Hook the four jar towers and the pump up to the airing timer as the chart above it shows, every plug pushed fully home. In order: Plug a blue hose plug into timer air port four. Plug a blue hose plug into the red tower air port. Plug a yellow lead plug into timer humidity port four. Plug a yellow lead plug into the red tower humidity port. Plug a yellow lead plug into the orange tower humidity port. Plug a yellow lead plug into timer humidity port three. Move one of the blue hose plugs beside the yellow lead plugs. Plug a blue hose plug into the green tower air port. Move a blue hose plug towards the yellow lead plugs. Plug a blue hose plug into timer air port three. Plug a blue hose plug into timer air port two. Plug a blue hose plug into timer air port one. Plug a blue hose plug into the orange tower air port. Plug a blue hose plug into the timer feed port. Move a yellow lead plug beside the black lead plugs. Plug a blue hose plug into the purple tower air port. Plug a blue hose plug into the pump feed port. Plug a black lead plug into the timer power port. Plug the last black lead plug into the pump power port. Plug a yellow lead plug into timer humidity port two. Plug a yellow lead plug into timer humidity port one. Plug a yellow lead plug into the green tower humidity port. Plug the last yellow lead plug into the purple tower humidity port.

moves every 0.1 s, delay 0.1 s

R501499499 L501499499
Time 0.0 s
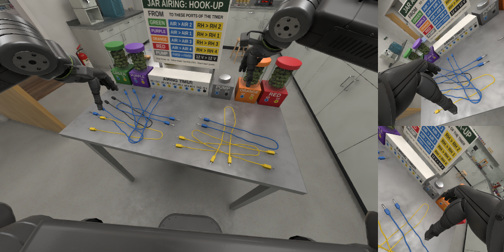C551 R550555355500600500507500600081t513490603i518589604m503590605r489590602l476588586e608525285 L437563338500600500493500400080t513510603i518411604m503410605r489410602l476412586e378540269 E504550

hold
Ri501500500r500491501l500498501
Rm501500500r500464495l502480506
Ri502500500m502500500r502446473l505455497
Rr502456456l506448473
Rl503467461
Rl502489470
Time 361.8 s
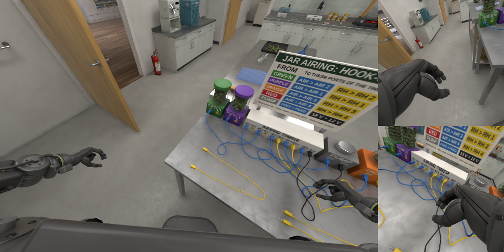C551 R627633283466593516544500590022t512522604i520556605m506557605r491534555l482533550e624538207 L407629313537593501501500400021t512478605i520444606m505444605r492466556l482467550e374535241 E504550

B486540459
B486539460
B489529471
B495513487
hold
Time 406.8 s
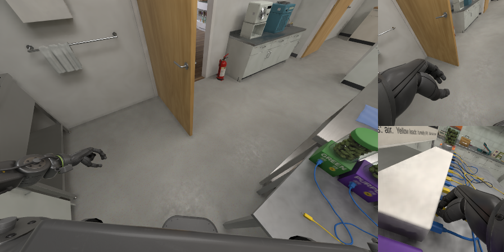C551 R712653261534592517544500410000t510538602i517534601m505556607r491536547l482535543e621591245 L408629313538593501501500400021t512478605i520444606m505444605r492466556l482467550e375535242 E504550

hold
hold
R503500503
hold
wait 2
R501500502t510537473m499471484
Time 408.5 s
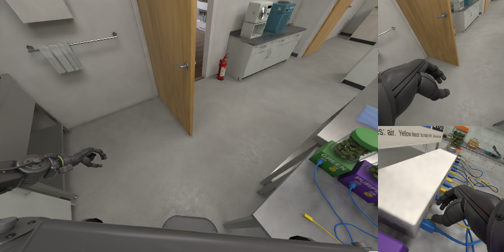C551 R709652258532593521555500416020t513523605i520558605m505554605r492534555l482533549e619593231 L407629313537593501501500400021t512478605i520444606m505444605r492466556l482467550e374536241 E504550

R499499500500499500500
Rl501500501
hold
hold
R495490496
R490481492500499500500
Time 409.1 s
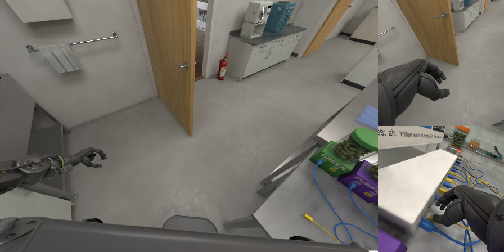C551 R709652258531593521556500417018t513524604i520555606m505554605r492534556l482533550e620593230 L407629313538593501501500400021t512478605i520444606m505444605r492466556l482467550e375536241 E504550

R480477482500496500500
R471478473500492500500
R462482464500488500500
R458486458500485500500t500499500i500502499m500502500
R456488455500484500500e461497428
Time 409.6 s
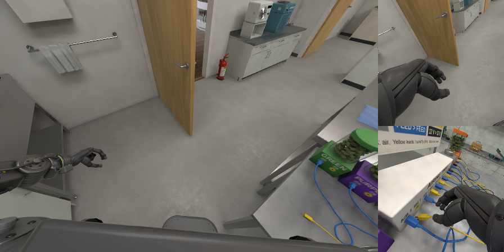C551 R703646253530593523560501420018t513524604i520555606m505554605r492534556l482533550e615593213 L407629313537593501501500400021t512478605i520444606m505444605r492466556l482467550e375536241 E504550

R456490455500484500500i500501500e459493433
R460491459500486500500t500499500e458494444
R466493466500488500500e459502459
R477495477500491500500e469505475
hold
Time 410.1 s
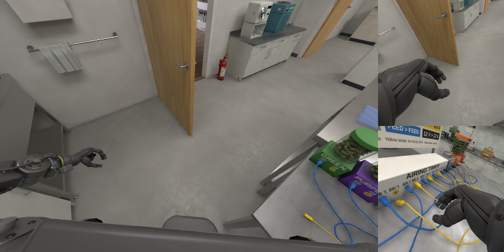C551 R685641236525592529576500435021t512523604i520556605m505556605r492534556l482533550e600592189 L408629313538593501501500400021t512478605i520444606m505444605r492466556l482467550e375536242 E504550

hold
hold
hold
hold
hold
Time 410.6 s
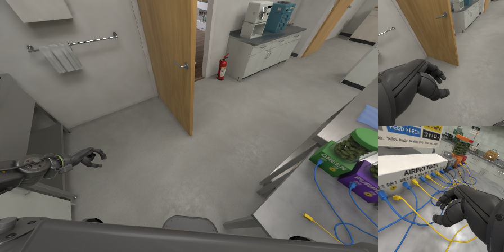C551 R682640233523593530579500438021t512523604i520556605m505556605r492534556l482533550e595593185 L408629313538593501501500400021t512478605i520444606m505444605r492466556l482467550e375535242 E504550

hold
Rt500499500i500502500
Rt500492502i499510502m499494497
Rt500481502i497522502m499485482
Rt500472500i494528499m499483469
Rt501475497i494522496m500489466
Ri498512497m500495479
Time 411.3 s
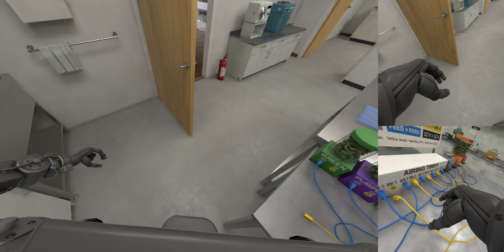C551 R682640233523593530579500438047t512501606i516581607m504539580r492534556l482533550e595593185 L408629313538593501501500400021t512478605i520444606m505444605r492466556l482467550e375535242 E504550

Ri498505498m500499489
Rm501499495
hold
Rt499509501i499492501m501500498
Rt499514501i499487501
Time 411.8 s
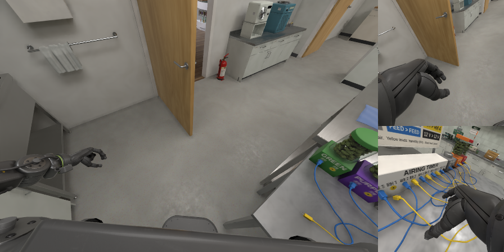C551 R682640233523593530579500438060t513490603i513588604m505536563r492534556l482533550e595593185 L408629313538593501501500400021t512478605i520444606m505444605r492466556l482467550e375535242 E504550

Rt500516501i500484501
Rt500513500i500487500
Rt500513500i500487500
Rt500514500i500488500
Rt500512500i500488500
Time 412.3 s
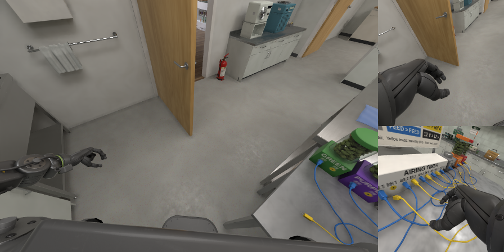C551 R682640233523593530579500438027t512512604i513566605m505537562r492534556l482533550e595593185 L408629313538593501501500400021t512478605i520444606m505444605r492466556l482467550e375535242 E504550

Rt500509500i500490500
Rt500507500i500495500
Rt500503500i500496500
Rt500499500i500499500
Rt500507498i501490498m500500499r500500499l500500499
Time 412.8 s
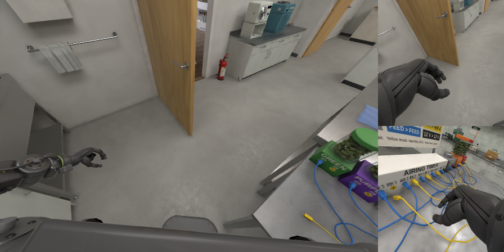C551 R682640233523593530579500438010t513524605i513555605m505537562r492534556l482533550e595593185 L408629313538593501501500400021t512478605i520444606m505444605r492466556l482467550e375535242 E504550

Rt500502500i500499500m499500500r500500499l500499500
Rt501508498i501492498m500500499l500500499
Rt500498501i499504501m500500501r500500501l500500501
Rr500500501
Ri499505501
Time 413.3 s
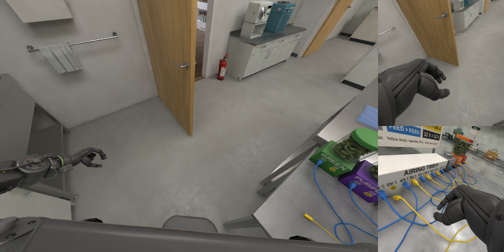C551 R682640233523593530579500438003t513528604i513550605m505537562r492534555l482533550e595593185 L408629313538593501501500400021t512478605i520444606m505444605r492466556l482467550e375535242 E504550

hold
hold
R492508495500502500500
R484517490500503500500
R476525486500504500500
R474530485500504500500
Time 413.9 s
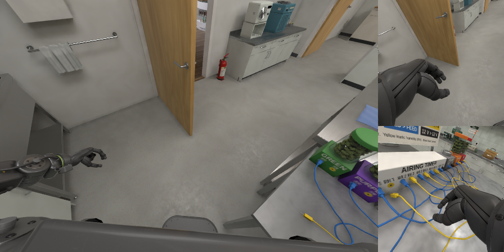C551 R679643231524593530577500437007t513525605i513553605m505537563r492534556l482533550e593595185 L407629313538593501501500400021t512478605i520444606m505444605r492466556l482467550e375535241 E504550

R479531489
R487532495500502500500
R496529501e496511508
R502527505e502509510
R505525507
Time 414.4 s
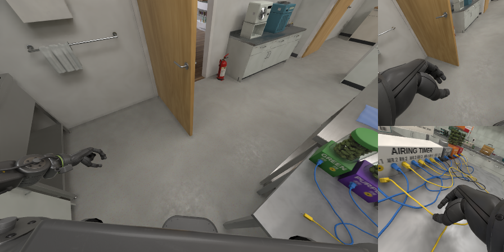C551 R673655229525592529575500434007t513525605i513553605m505537563r492534556l482533550e586600185 L408629313538593501501500400021t512478605i520444606m505444605r492466556l482467550e375535242 E504550

R506522507
R504516505
hold
hold
hold
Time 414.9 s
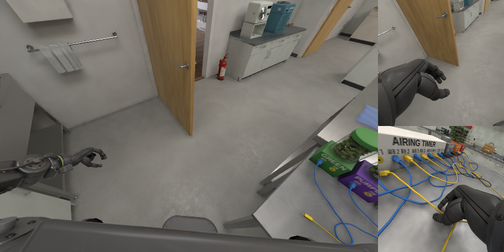C551 R675661231525592529575500434007t513526604i513553605m505537563r492534556l482533550e588603189 L408629313538593501501500400021t512478605i520444606m505444605r492466556l482467550e375535242 E504550

hold
Rt499502500i500498500
Rt499505500i500496500
Ri501495500
Rt500505500i501495500
Rt500506500i501495500
Rt499506500i500495500
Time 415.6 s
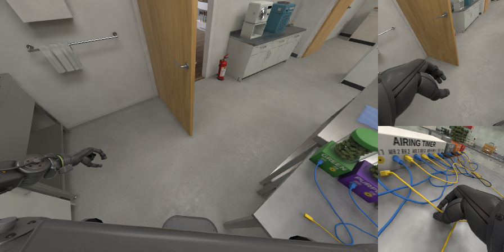C551 R675661231525592529575500434002t513528605i514549605m505537563r492534556l482533550e588603189 L408630313538593501501500400021t512478605i520444606m505444605r492466556l482467550e376535242 E504550

Rt499506500i500495500
Rt499504499i500497500
Rt500516494i502487495m500500498r500500498l500500499
Rt502527488i505477488m500500497l500500498
Rt502533483i506472483r500500497l501500498
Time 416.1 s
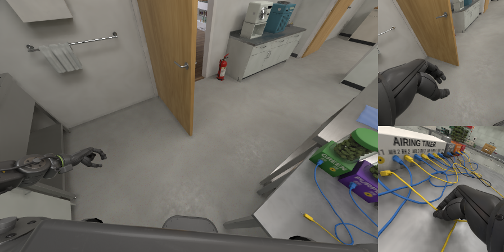C551 R675661231525592529575500434000t514532605i514542605m505537562r492534556l482533550e588603189 L408630313538593501501500400021t512478605i520444606m505444605r492466556l482467550e376535242 E504550

Rm500500497l501500498
Rm500500497r500500498l501500498
Rr500500498l500500498
Rm500500497r500500498l500500498
Rr500500498l500500498
Rm500500498r500500498
